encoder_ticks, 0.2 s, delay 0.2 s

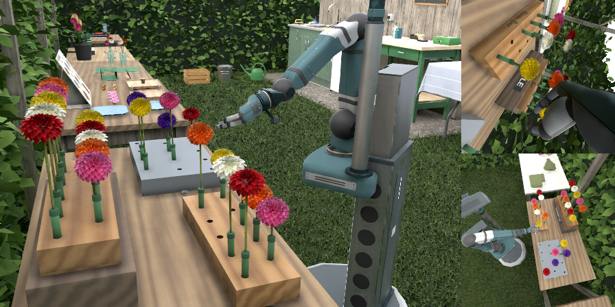R joints -64 -9 137 -20 -73, 306 437 192, 83 38 -41, -40 92 4, 10, tips 15 29 124, 15 65 125, 6 44 74. Torso joints 491. Base. Camera -477 1546 581, 53 -78 -34, -83 -56 1
1323,1943,3606,1821,1217,10,15,29,124,15,65,125,6,44,74,491,0,0,2048

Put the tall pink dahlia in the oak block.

1452,2000,3562,1789,1210,11,15,28,124,15,65,125,6,43,74,491,0,0,2048
